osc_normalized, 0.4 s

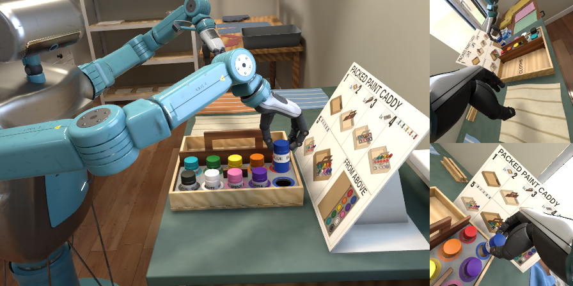R 710 11 146, -2 10 -99, 96 28 1, 29, tips 15 22 124, 21 65 126, 4 67 125. L 493 412 204, 0 1 -100, -68 73 0, 54, tips 15 -12 124, 22 -81 126, 4 -81 126. Base. Camera 719 -767 518, -19 89 -42, 98 17 -7

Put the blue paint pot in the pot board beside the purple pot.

[0.013, 0.007, -0.163, -0.002, 0.002, -0.007, 0.71, 0.000, 0.000, 0.000, 0.000, 0.000, 0.000, 0.000, 0.000, 0.000, 0.000, 0.000, 0.000, 0.000, 0.000, 0.000, -0.12, 0.000, 0.000, 0.000, 0.000, 0.000, 0.000, 0.000, 0.000, 0.000, 0.000, 0.000, 0.000]
